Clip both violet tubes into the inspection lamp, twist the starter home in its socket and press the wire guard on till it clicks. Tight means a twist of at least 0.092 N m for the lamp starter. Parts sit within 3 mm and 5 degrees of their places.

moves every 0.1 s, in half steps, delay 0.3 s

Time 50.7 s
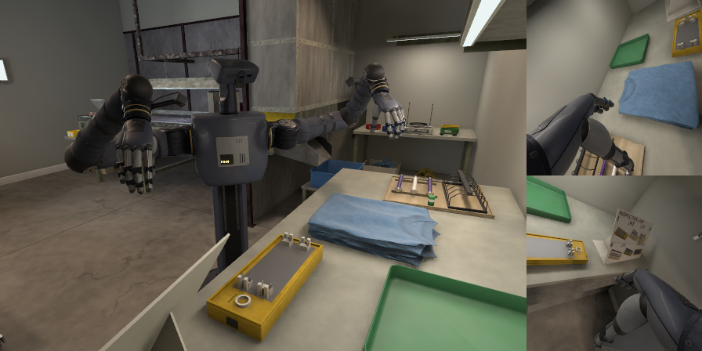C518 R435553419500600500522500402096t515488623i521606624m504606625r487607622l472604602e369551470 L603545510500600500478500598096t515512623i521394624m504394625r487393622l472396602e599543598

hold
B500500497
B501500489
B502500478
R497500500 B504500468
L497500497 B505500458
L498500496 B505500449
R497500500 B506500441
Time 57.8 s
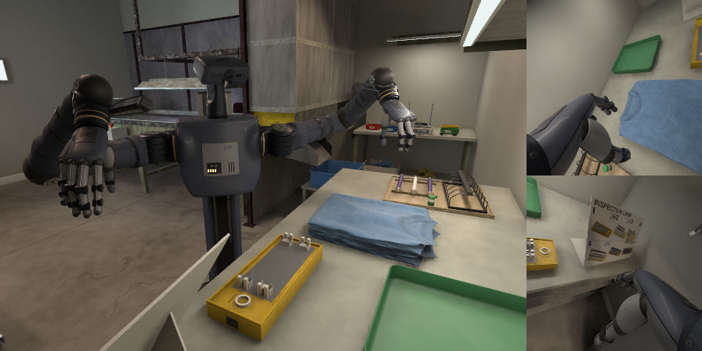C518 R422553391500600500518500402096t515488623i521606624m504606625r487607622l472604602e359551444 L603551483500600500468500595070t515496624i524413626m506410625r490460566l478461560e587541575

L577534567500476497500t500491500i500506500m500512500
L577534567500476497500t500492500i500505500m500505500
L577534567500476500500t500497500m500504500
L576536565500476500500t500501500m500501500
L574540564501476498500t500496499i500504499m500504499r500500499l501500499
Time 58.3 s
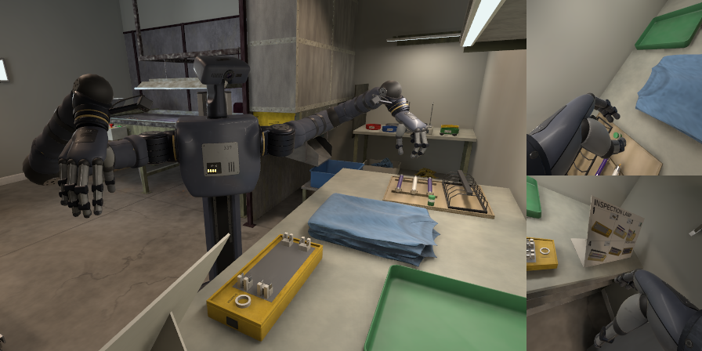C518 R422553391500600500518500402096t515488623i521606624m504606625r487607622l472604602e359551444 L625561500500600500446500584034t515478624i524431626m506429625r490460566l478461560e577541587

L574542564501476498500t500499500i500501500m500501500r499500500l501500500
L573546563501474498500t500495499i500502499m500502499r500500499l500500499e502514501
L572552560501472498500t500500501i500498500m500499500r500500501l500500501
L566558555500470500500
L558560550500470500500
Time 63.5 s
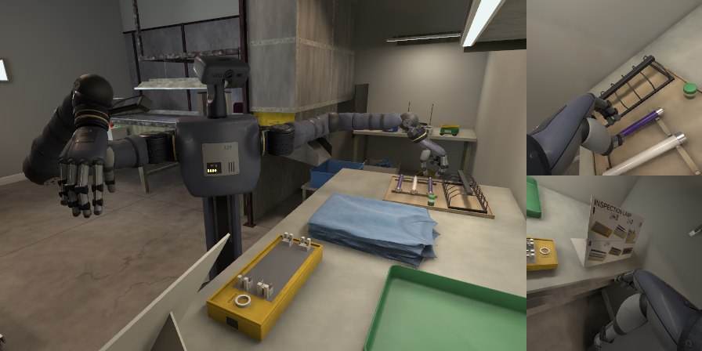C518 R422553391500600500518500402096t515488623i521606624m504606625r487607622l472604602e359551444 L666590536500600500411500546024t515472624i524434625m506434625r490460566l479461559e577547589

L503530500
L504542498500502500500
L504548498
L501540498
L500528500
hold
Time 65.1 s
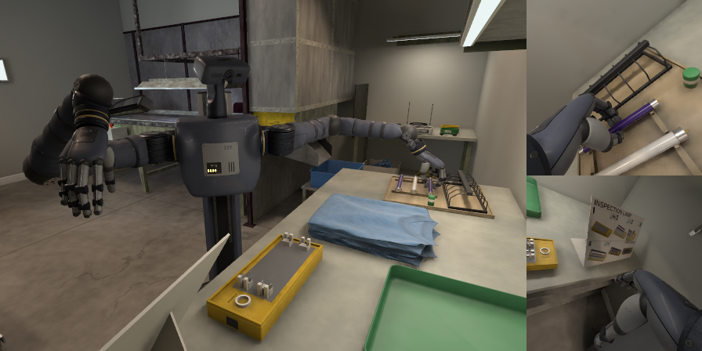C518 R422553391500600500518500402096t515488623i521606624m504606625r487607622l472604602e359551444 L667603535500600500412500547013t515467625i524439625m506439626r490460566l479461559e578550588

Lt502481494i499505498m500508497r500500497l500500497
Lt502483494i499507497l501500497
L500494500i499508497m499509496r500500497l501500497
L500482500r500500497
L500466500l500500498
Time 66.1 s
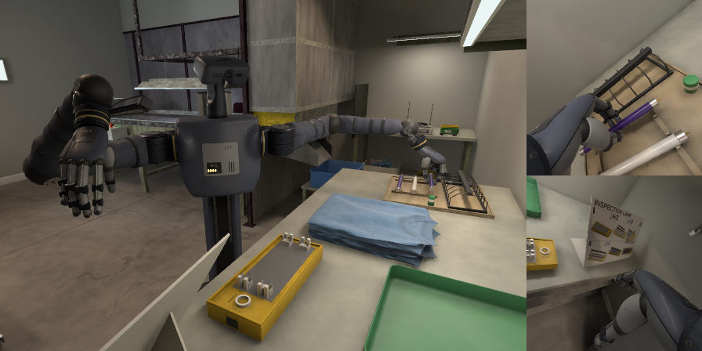C518 R422553391500600500518500402096t515488623i521606624m504606625r487607622l472604602e359551444 L667596535500600500412500547011t515465624i524440625m506440625r490460560l479461554e577548588

L502498501r499499499l500499499
hold
hold
L489494491r500498499l500499499
L476488479
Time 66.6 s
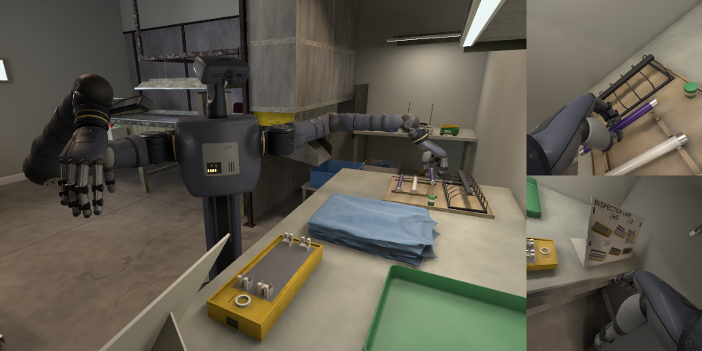C518 R422553391500600500518500402096t515488623i521606624m504606625r487607622l472604602e359551444 L667592535500600500412500547011t515465624i524440625m506440625r490459557l478459552e578547588

L458478463
L441472449500502500500
L430468437
L424470432e492488506
L423474431e496488502
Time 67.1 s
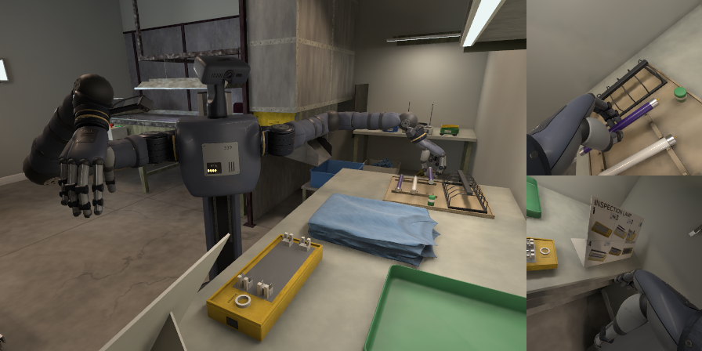C518 R422553391500600500518500402096t515488623i521606624m504606625r487607622l472604602e359551444 L660588529500600500412500547011t515465624i524440625m506440625r490457556l478458551e575543590

L423476431499502502500
L420480431
L418482429
L420484428
L421486429
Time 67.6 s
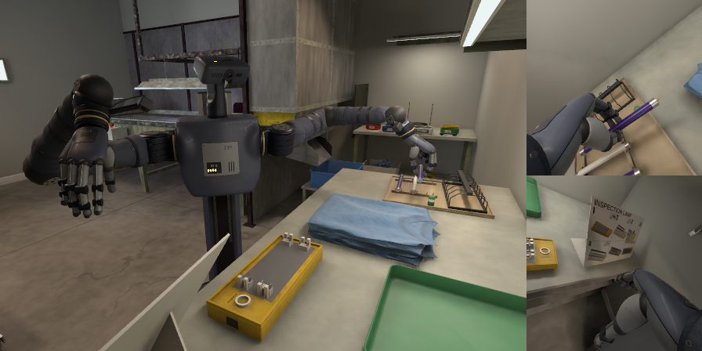C518 R422553391500600500518500402096t515488623i521606624m504606625r487607622l472604602e359551444 L642581513501600500412501548011t515465624i524440625m506440625r490457556l478458551e574540590

L421488429e532502466
L420490428
L420492428
L421494429502502501500
L422494428
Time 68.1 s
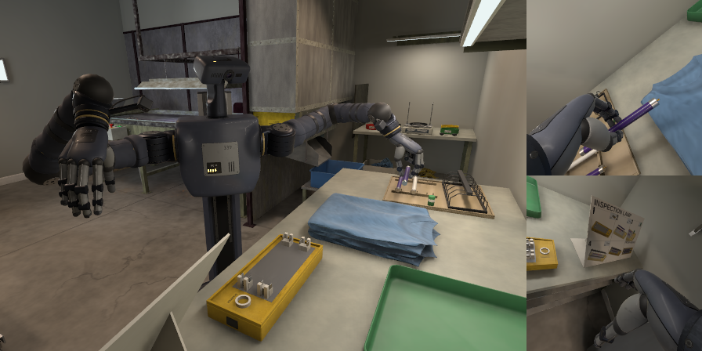C518 R422553391500600500518500402096t515488623i521606624m504606625r487607622l472604602e359551444 L617577491501600500413501548011t515465624i524440625m506440625r490457556l478458551e581538581

L420496428499502502500
L420498428
L420498428
L420500428
L420502428502502501500e522574342
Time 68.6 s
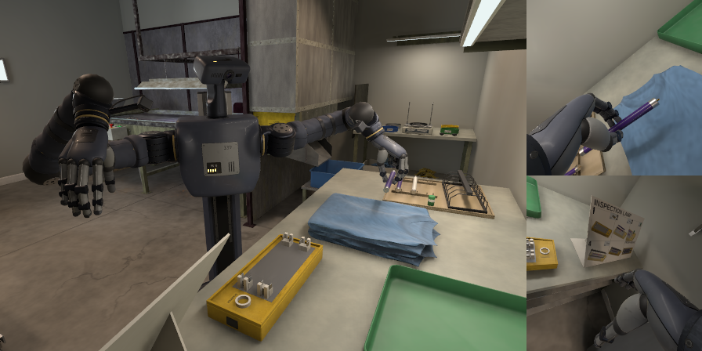C518 R422553391500600500518500402096t515488623i521606624m504606625r487607622l472604602e359551444 L597575474500600500413500549011t515465624i524440625m506440625r490457556l478458551e592541565

L429502436e506538368
L442500448e498492408
L452500458
L450500460
L438504446500502500500
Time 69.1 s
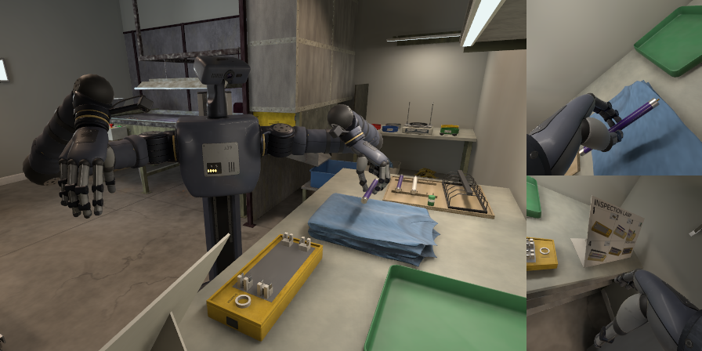C518 R422553390500600500518500402096t515488623i521606624m504606625r487607622l472604602e359551444 L574575453500600500413500550011t515465624i524440625m506440625r490457556l478458551e600555523

L424504432e472452407
L418508427e462454401
L420506428e456456407
L420510431e450450414
L420512431e442442421
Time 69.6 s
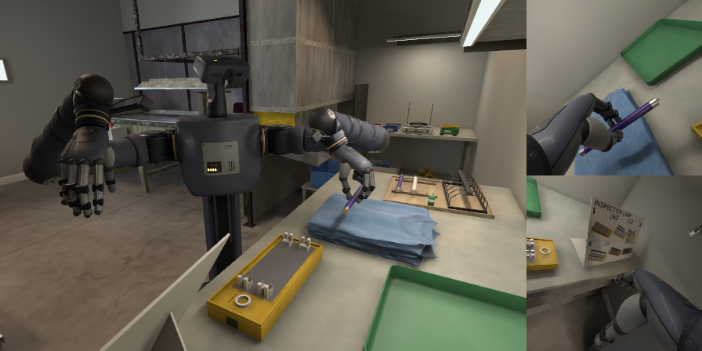C518 R422553391500600500518500402096t515488623i521606624m504606625r487607622l472604602e359551444 L559576440500600500414500551011t515465624i524440625m506440625r490457556l478458551e596549505

L420514431499502502500e434442427
L421516429e426440433
L421518429e420450436
L424520432e419476435
L426526436500502500500e425502437
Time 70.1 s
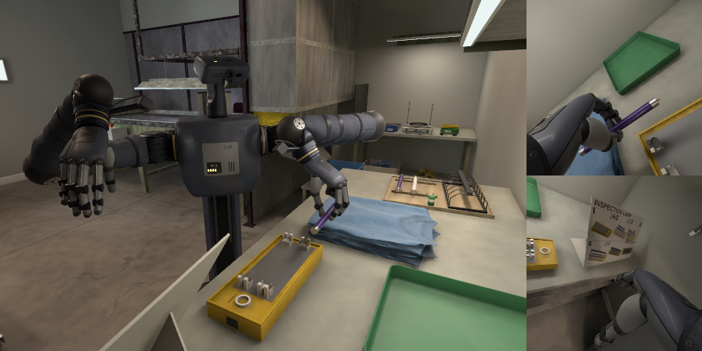C518 R422553390500600500518500402096t515488623i521606624m504606625r487607622l472604602e359551444 L535580419500600500414500551011t515465624i524440625m506440625r490457556l478458551e576531478

L433528442e431514446
L450524454497502500500
L467516471
L485508487
Lt501485495i498509497m500510496
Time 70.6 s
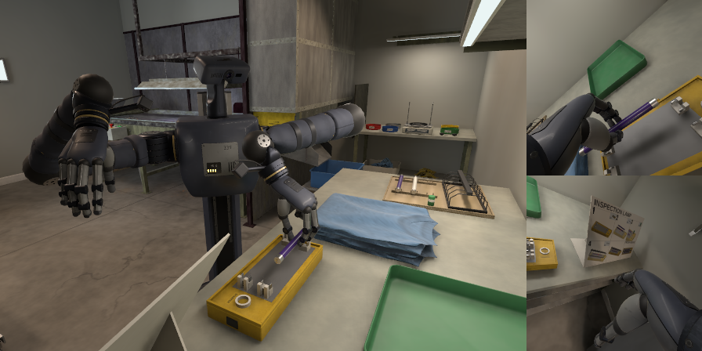C518 R422553390500600500518500402096t515488623i521606624m504606625r487607622l472604602e359551444 L517585403500600501414500552011t515465624i524440625m506440625r490457556l478458551e559529464

L500500500
hold
L499502502
L498512499500504500500
L498520499503506500500
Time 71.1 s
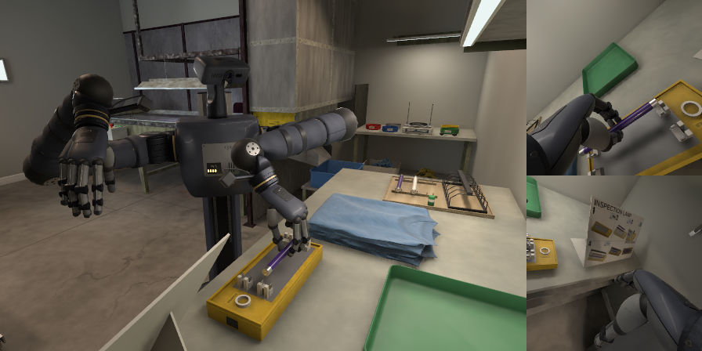C518 R422553391500600500518500402096t515488623i521606624m504606625r487607622l472604602e359552444 L512588398500600499415500552011t515466624i524440625m506440625r490457556l478458551e554531461

L500520500
L500518500500502500500
L500516500
L500514500
L500512500
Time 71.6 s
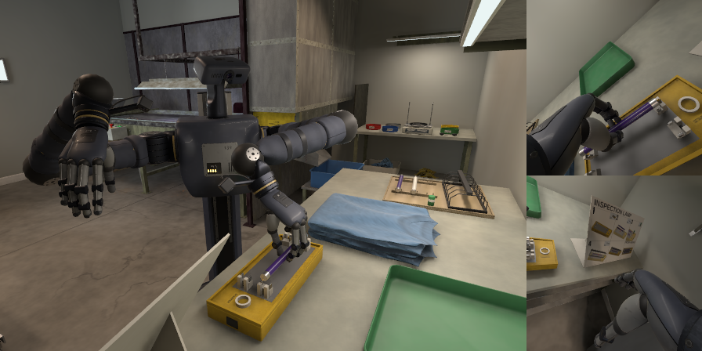C518 R422553390500600500518500402096t515488623i521606624m504606625r487607622l472604602e359552444 L512592398500600501416500555011t515466624i523440625m506440625r490457556l478458551e554533461

L500512500
hold
hold
L499498502
L499492502
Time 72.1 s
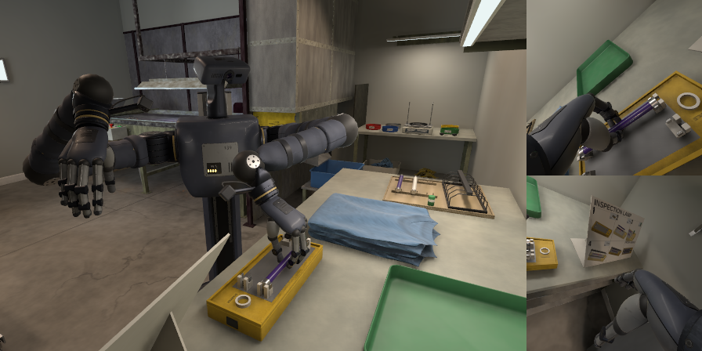C518 R422553391500600500518500402096t515488623i521606624m504606625r487607622l472604602e359552444 L512595398500600500416500555011t515466624i523440625m506441625r490457556l478458551e554535460

L499492502
hold
hold
hold
Lt501489497i499506498m500506497
Lt500497499i500502499m500502499
